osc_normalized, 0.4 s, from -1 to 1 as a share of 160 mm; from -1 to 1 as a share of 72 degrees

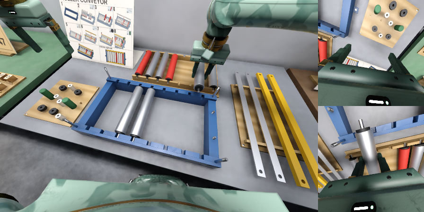R 555 -146 103, 1 -1 -100, 18 98 0, 37. L 557 397 196, 0 0 -100, 1 100 0, 110. Base. Head 3 57. Camera 205 4 402, 54 3 -84, 5 -100 0

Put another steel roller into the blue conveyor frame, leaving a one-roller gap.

[-0.522, 0.298, 0.001, 0.005, -0.003, 0.006, 0.50, 0.000, 0.000, 0.000, 0.000, 0.000, 0.000, -1.00, 0.000, 0.000, 0.000, 0.000, 0.000]
